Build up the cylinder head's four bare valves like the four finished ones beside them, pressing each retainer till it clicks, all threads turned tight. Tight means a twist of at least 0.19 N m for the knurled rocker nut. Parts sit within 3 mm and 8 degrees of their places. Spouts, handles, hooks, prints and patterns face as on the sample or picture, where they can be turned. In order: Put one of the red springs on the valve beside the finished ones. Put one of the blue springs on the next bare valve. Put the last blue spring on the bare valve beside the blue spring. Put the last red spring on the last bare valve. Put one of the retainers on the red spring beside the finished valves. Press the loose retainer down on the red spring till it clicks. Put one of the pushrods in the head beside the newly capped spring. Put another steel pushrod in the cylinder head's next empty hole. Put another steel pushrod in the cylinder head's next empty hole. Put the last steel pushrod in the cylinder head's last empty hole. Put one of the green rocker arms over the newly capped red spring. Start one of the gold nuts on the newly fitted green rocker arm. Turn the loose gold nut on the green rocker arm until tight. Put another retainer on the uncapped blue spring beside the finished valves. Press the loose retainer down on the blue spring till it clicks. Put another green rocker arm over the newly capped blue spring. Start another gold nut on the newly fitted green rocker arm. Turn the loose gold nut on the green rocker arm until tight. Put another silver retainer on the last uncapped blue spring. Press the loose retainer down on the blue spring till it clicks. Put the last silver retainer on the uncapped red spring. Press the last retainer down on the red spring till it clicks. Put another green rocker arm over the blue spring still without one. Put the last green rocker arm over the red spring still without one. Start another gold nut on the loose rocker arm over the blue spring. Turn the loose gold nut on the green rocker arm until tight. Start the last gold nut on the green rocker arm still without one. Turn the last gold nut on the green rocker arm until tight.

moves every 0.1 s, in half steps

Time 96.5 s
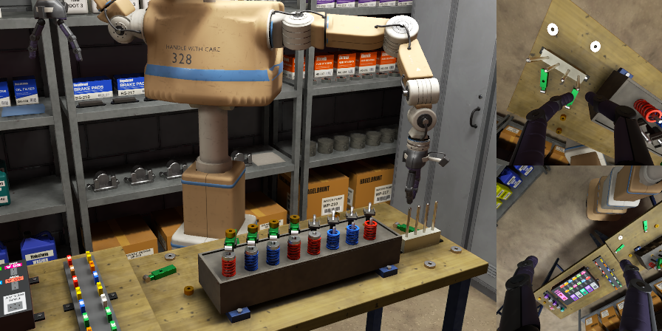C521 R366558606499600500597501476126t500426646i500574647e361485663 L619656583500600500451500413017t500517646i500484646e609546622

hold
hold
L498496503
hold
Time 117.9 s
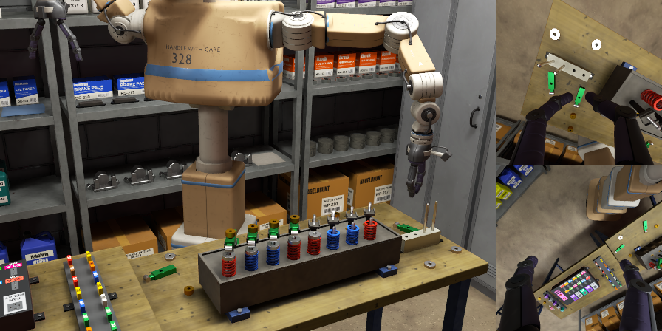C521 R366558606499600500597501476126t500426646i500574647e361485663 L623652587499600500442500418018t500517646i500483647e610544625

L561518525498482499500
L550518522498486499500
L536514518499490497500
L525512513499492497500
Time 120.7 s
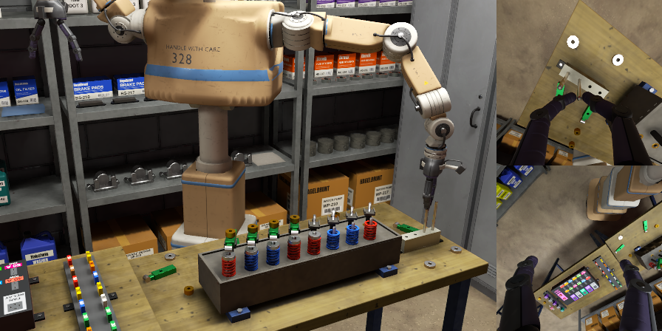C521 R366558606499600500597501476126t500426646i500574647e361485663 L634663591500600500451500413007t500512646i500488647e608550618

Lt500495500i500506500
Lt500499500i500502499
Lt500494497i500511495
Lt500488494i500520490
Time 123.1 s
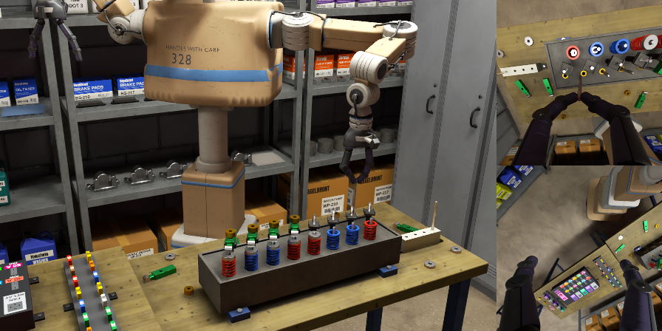C521 R366558606499600500597501476126t500426646i500574647e361485663 L574636571500600500406500465002t500509645i500491646e605548611

L477506484500508500500
L487502494500504500500
hold
hold
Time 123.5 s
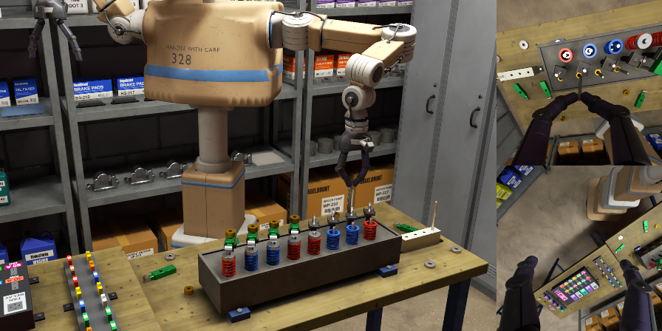C521 R366558606499600500597501476126t500426646i500574647e361485663 L572637570500600500405500468002t500509645i500491646e604549607

hold
hold
hold
L501498503
hold
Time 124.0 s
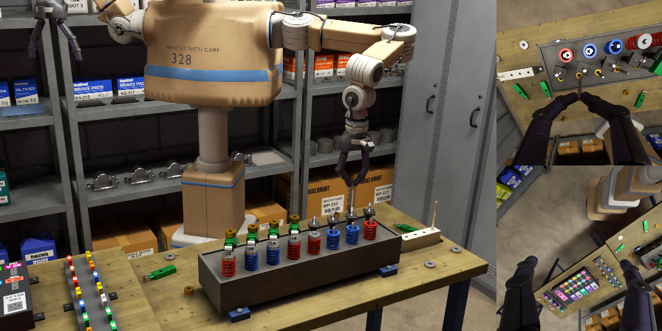C521 R366558606499600500597501476126t500426646i500574647e361485663 L572638570500600500405500468002t500509645i500491646e604549607

L501496503
hold
hold
L503500502
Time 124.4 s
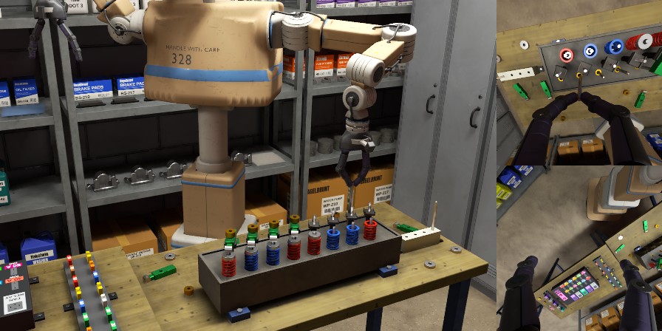C521 R366558606499600500597501476126t500426646i500574647e361485663 L573637570500600500405500468002t500509645i500491646e604549607

L505504503
hold
L501502503
L499514502
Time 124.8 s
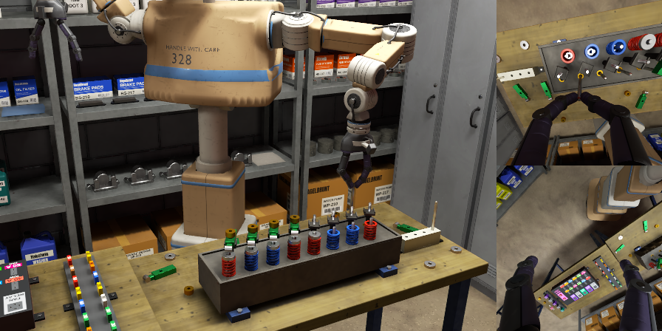C521 R366558606499600500597501476126t500426646i500574647e361485663 L574639569500600500405500468002t500509645i500491646e604549608

L498530503
L496544502
L496552502
L496554502
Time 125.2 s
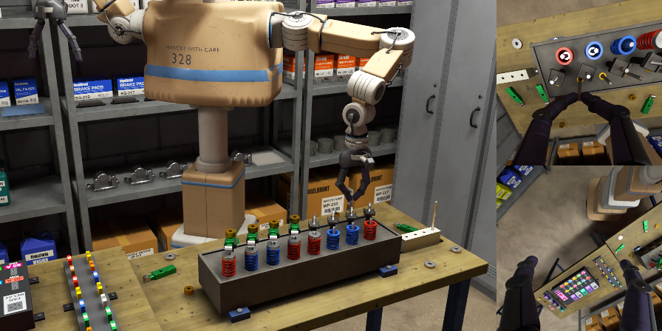C521 R366558606499600500597501476126t500426646i500574647e361485663 L573650570500600501405500468002t500509645i500491646e603552605

L496554502
L497542501e490514486
L497528501e492506487
L499512502
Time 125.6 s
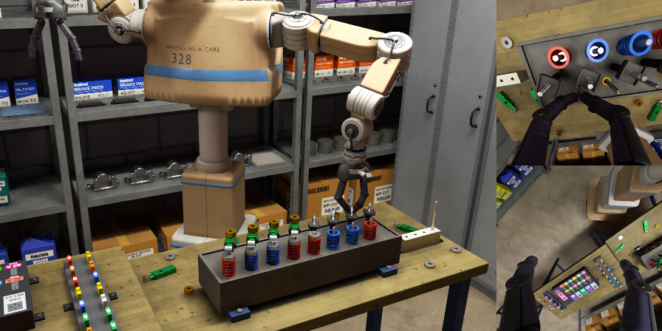C521 R366558606499600500597501476126t500426646i500574647e361485663 L573658569500600500405500468002t500509645i500491646e600556602

L498502503
hold
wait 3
Lt500492497i500512495
L499498502t500499500i500501500
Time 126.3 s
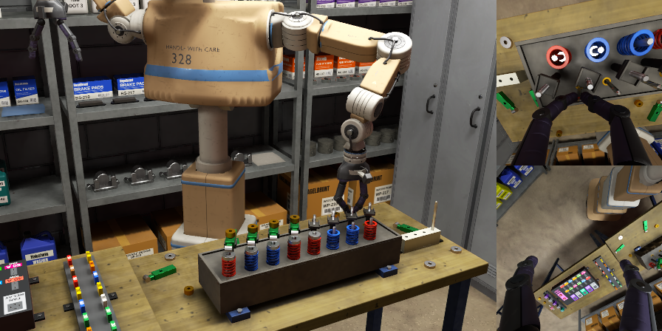C521 R366558606499600500597501476126t500426646i500574647e361485663 L573659569500600500405500468002t500510646i500491647e600556602

Lt500502500i500498500
Lt500504500i500496500
Lt500507499i500493499
Lt500506500
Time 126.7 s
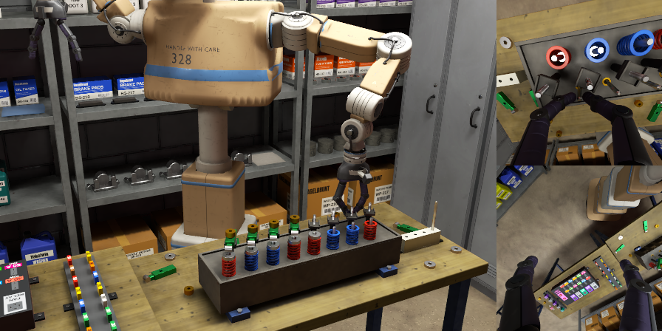C521 R366558606499600500597501476126t500426646i500574647e361485663 L573659569500600500405500468011t500515646i500487647e600556602

Lt500503500i500496500
hold
Li500497501
hold
L501496503i500497501
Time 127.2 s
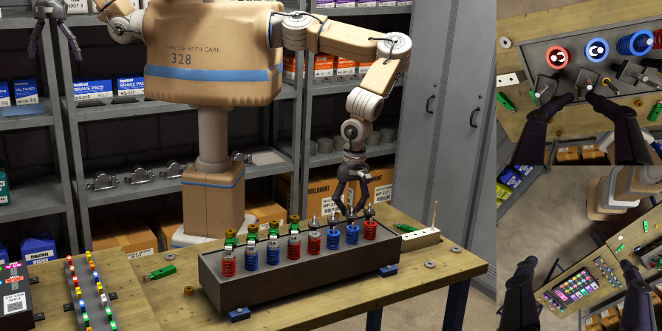C521 R366558606499600500597501476126t500426646i500574647e361485663 L572659569500600500405500468017t500518646i500485646e600556602

L501492503
L502478504500498500500i500497501
L508458506500496500500
L525446513500488500500i500500499
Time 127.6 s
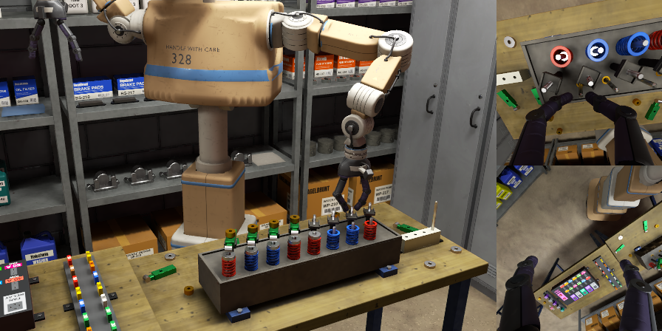C521 R366558606499600500597501476126t500426646i500574647e361485663 L573656569500600500406500467019t500518646i500482647e602554604

L550442522500474500500i500501499
L573452531500462500500i500501500
L590466535500454500500
L596484537500452500500
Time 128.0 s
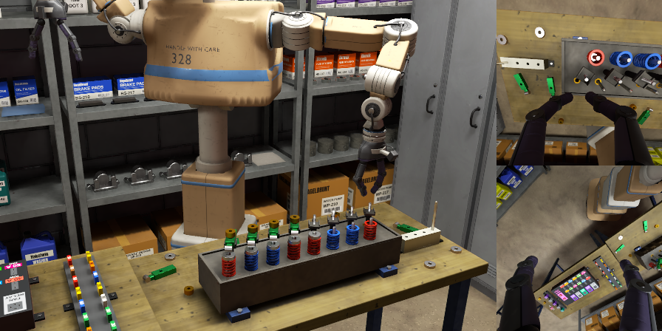C521 R366558606499600500597501476126t500426646i500574647e361485663 L588645575500600500417500444018t500518646i500483647e607547616

L598496538500452500500
L599504539500450500500
L596510540500450500500
L598514541500450500500
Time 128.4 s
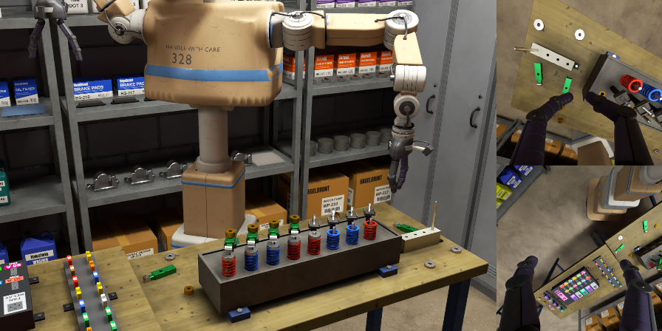C521 R366558606499600500597501476126t500426646i500574647e361485663 L609646583499600500443500418018t500518646i500483647e610542626

L596516537499452497500
L592520536499454497500
L587522536498456499500
L578522532498460499500
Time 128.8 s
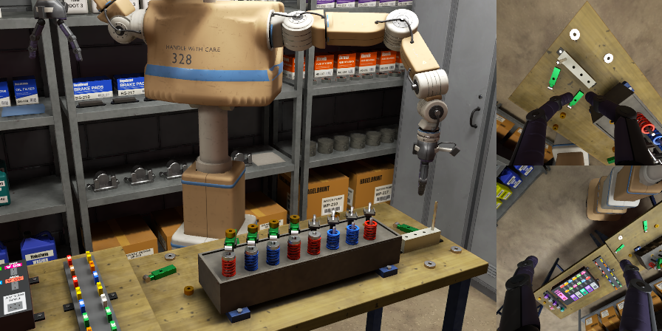C521 R366558606499600500597501476126t500426646i500574647e361485663 L629651590499600500475500403018t500518646i500483647e610543626

L564520527499468497500
L547518520501476498500
L535516517500482500500
L520510509498490499500
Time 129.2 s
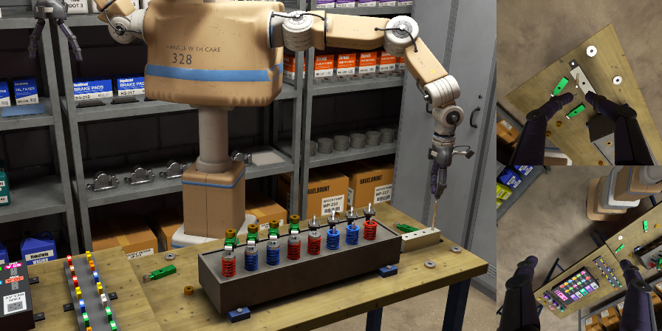C521 R366558606499600500597501476126t500426646i500574647e361485663 L641656594499600500494500400018t500518646i500483647e609547622

hold
hold
L498496503
hold
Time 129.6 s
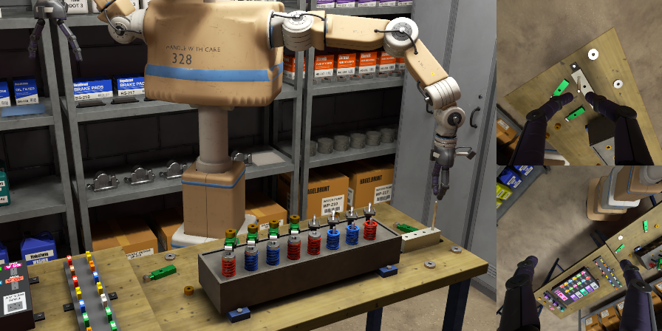C521 R366558606499600500597501476126t500426646i500574647e361485663 L642657595500600500496500400018t500518646i500483647e609547621

L501506503500498500500
L501520503
L498528503
L498526503
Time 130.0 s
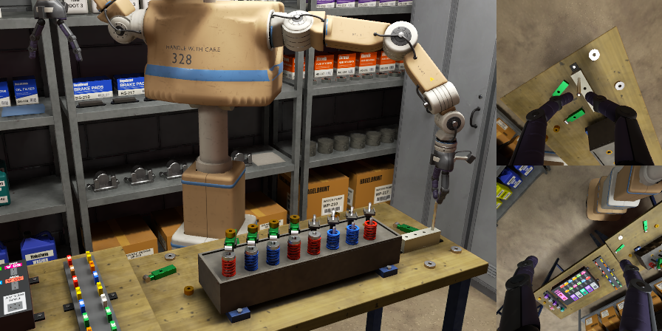C521 R366558606499600500597501476126t500426646i500574647e361485663 L642661595500600500497500400018t500518646i500483647e608550619

L498518503
L499506504
hold
L499496502
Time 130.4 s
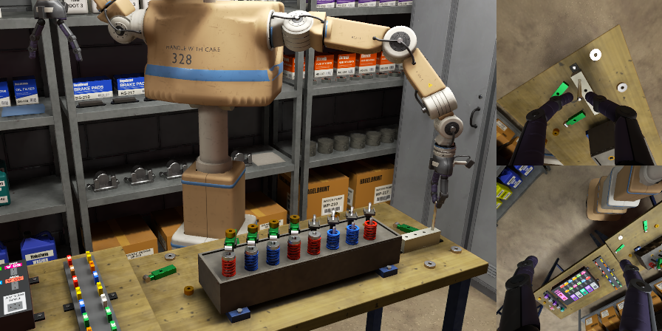C521 R366558606499600500597501476126t500426646i500574647e361485663 L642663595500600500496500400018t500518646i500483647e607552617

hold
Lt500496501i500506500
hold
Lt500495500i500506500
Lt500494500i500506500
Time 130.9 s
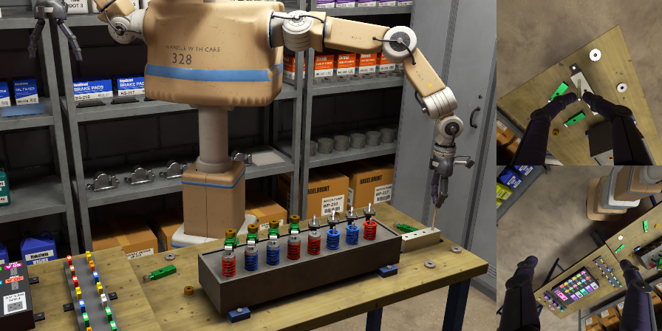C521 R366558606499600500597501476126t500426646i500574647e361485663 L642663595500600500496500400007t500513646i500489647e607552617

Lt500494500i500506500
Lt500499499i500502499
Lt500494496i500511494
Lt500488493i500520489
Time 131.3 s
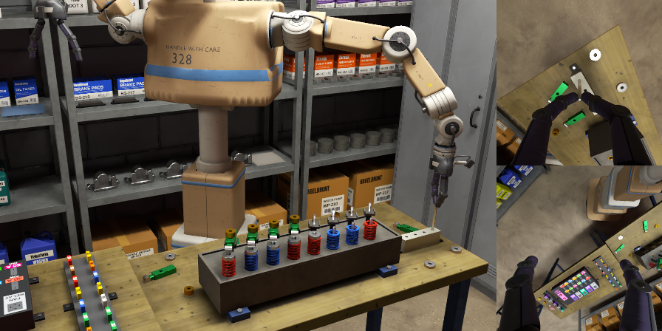C521 R366558606499600500597501476126t500426646i500574647e361485663 L642663595500600500496500400003t500511646i500491646e607552617

Lt500483492i500524487
Li500522488
L498482503t500489496i500515493
L498458503t500494498i500510496
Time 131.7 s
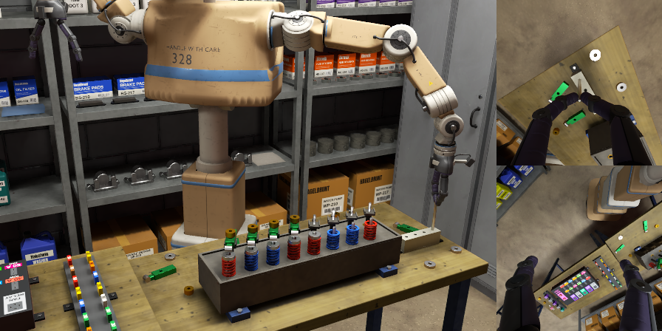C521 R366558606499600500597501476126t500426646i500574647e361485663 L642661595500600500496500400002t500510646i500491646e608551618

L497430501
L494406501500498500500t500493497e512460550
L478398497500488500500t500491496i500513494e509460557
L454408490502474501500t500490495i500515493e506472551
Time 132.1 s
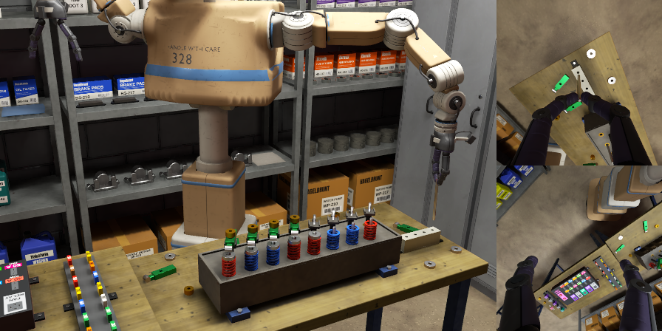C521 R366558606499600500597501476126t500426646i500574647e361485663 L639643594501600499503499400002t500510646i500491646e610542629

L433424481502460501500t500488494i500517491e503480538
L416446474502450501500t500487494i500520490
L407466470502444501500t500486493i500522489
L402480469499440502500t500485493i500523488
